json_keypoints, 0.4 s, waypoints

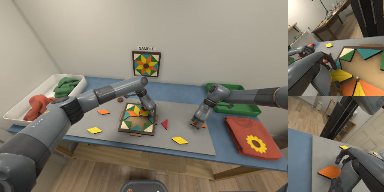R 454 -340 34, 0 -1 -100, -68 73 -1, 26, tips 17 18 108, 27 75 109, 6 44 75, -13 40 67. L 524 -25 46, 0 -1 -100, 66 75 0, 19, tips 17 -21 108, 26 -70 110, 6 -44 64, -13 -42 57. Base. Camera 130 -1 631, 68 0 -73, -1 -100 0
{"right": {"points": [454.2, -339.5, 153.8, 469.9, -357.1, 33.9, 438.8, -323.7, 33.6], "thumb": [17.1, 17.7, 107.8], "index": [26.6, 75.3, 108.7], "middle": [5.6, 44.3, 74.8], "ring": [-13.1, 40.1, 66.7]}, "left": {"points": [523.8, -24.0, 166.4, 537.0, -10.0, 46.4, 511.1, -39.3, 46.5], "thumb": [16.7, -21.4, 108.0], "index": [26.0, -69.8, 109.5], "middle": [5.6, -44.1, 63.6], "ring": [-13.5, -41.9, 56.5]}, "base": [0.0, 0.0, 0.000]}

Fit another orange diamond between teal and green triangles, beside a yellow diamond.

{"right": {"points": [453.7, -336.6, 142.8, 468.5, -353.9, 22.8, 437.2, -320.9, 22.8], "index": [26.4, 75.8, 109.5], "middle": [5.6, 43.7, 75.2], "ring": [-13.2, 40.3, 66.2]}, "left": {"points": [523.2, -22.2, 154.1, 531.3, -13.6, 34.1, 515.3, -32.0, 34.2], "thumb": [17.5, -27.5, 106.0], "index": [25.6, -63.3, 107.0], "middle": [5.6, -44.1, 63.5], "ring": [-13.3, -41.9, 56.5]}, "base": [-0.1, 0.0, 0.000]}
